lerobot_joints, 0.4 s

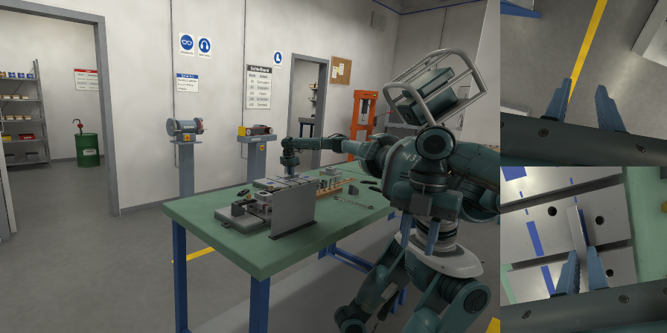R joints 115 91 -121 52 -99 90 109, 247 -765 66, -20 -12 -97, -54 84 1, 11. L joints 114 82 -87 122 -73 111 -97, 322 358 226, 0 1 -100, -64 77 0, 33. Torso joints 401. Base. Camera 741 834 502, -15 -96 -23, -99 14 3
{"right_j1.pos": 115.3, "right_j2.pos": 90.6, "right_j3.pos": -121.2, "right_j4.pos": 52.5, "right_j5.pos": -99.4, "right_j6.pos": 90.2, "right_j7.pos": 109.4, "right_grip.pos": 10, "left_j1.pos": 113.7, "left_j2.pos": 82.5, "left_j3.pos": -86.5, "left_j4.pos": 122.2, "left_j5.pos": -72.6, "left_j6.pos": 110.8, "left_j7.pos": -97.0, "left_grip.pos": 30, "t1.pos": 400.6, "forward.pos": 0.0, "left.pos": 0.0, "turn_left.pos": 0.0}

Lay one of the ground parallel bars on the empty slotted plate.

{"right_j1.pos": 115.1, "right_j2.pos": 90.5, "right_j3.pos": -121.2, "right_j4.pos": 52.7, "right_j5.pos": -99.6, "right_j6.pos": 89.8, "right_j7.pos": 109.8, "right_grip.pos": 0, "left_j1.pos": 113.7, "left_j2.pos": 82.5, "left_j3.pos": -86.6, "left_j4.pos": 122.2, "left_j5.pos": -72.6, "left_j6.pos": 110.8, "left_j7.pos": -97.1, "left_grip.pos": 30, "t1.pos": 400.7, "forward.pos": -0.2, "left.pos": 0.0, "turn_left.pos": 0.0}
